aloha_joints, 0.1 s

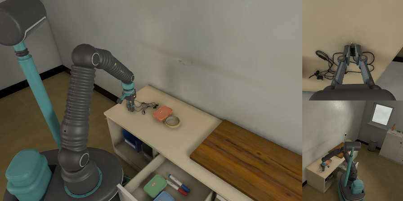R joints -65 26 112 0 42 8, 275 457 415, 0 0 -100, -84 55 0, 12. Torso joints 89. Camera 399 -596 1282, 0 79 -61, 100 -4 -4
[-1.130, 0.452, 1.954, 0.005, 0.735, 0.132, 0.12, 0.089]

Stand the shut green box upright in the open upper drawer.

[-1.131, 0.449, 1.956, 0.005, 0.736, 0.133, 0.20, 0.089]
